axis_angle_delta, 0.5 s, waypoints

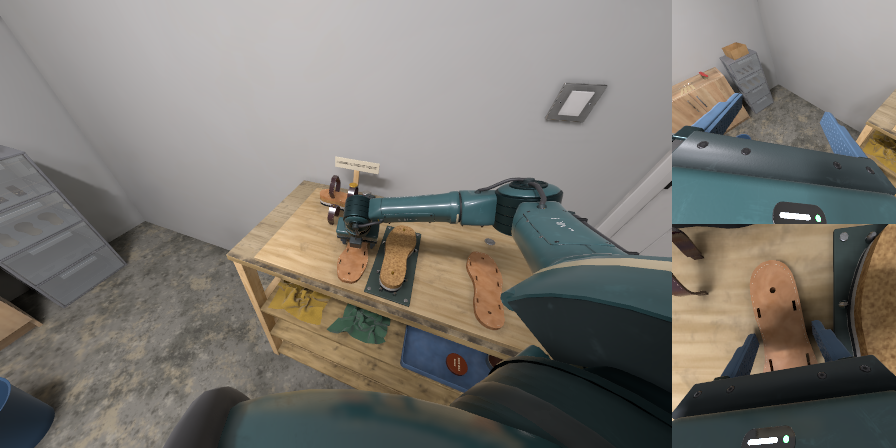R 527 -315 832, 35 -27 -90, -62 -79 0, 75. L 400 417 1234, 95 11 -29, -1 -92 -39, 110. Base. Head -26 40. Camera 106 -37 1325, 69 -33 -64, -43 -90 0

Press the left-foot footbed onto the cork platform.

right position: 0.0 0.0 0.0; rotation: 0.43 0.90 0.00 0.5; gripper: 4.6
left position: 0.0 0.0 0.0
base: 0.0 0.0 0.0
